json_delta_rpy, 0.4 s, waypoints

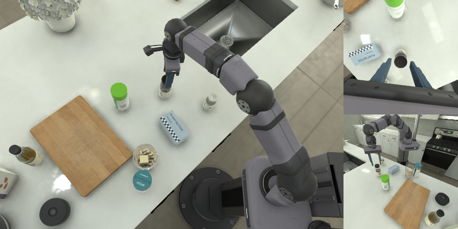R 435 -415 165, 0 0 -100, 11 -99 0, 62. Camera 499 86 1024, -9 -37 -93, -99 -2 11

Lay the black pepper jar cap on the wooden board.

{"arm": {"position": {"x": 0.5, "y": -0.5, "z": -12.9}, "rotation": {"roll": 0.1, "pitch": 0.0, "yaw": 0.0}}}
